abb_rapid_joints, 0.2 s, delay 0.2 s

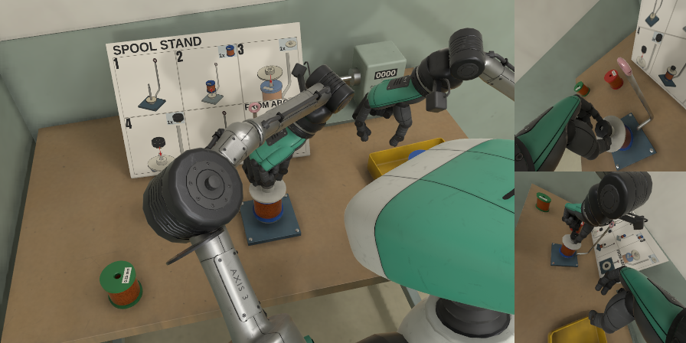R joints 96 56 -44 118 88 -90 18, 500 -148 178, 0 0 -100, 76 65 0, 37, tips 15 21 124, 24 73 125, 6 73 126, -10 40 66, -22 39 60. L joints 147 11 -115 87 106 -109 143, 538 71 131, 1 1 -100, -17 -99 -1, 16, tips 16 -25 124, 15 -69 125, 6 -44 69, -10 -41 62, -22 -40 56. Torso joints 106. Base. Camera -39 310 795, 65 -25 -72, -40 -91 -5
T_ROB_R: MoveAbsJ [95.7,55.8,-43.6,118.3,87.6,-89.8,18.4], vmax, fine, tool0;
T_ROB_R: g_MoveTo 37.4;
T_ROB_R: Set_thumb [15.1,20.9,123.9];
T_ROB_R: Set_index [23.6,73.3,125.0];
T_ROB_R: Set_middle [6.0,73.4,125.5];
T_ROB_R: Set_ring [-9.7,39.9,66.0];
T_ROB_R: Set_little [-21.5,39.1,59.7];
T_ROB_L: MoveAbsJ [146.6,10.8,-115.1,87.0,106.2,-109.0,142.7], vmax, fine, tool0;
T_ROB_L: g_MoveTo 16.5;
T_ROB_L: Set_thumb [16.5,-25.2,123.8];
T_ROB_L: Set_index [14.8,-69.0,125.1];
T_ROB_L: Set_middle [6.3,-44.4,69.0];
T_ROB_L: Set_ring [-9.7,-41.2,61.9];
T_ROB_L: Set_little [-21.5,-40.4,55.6];
Set_torso [106.4];
Set_base [0.0,0.0,0.0];

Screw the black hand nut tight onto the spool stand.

T_ROB_R: Set_thumb [15.3,20.7,123.9];
T_ROB_R: Set_index [23.6,73.5,125.0];
T_ROB_R: Set_middle [6.0,72.9,124.8];
T_ROB_R: Set_ring [-9.8,40.0,66.4];
T_ROB_R: Set_little [-21.1,39.1,59.7];
T_ROB_L: g_MoveTo 0.3;
T_ROB_L: Set_thumb [13.5,-39.6,120.8];
T_ROB_L: Set_index [18.4,-52.9,121.9];
T_ROB_L: Set_middle [6.2,-44.4,69.2];
T_ROB_L: Set_ring [-9.8,-41.1,62.0];
T_ROB_L: Set_little [-21.1,-40.4,55.2];
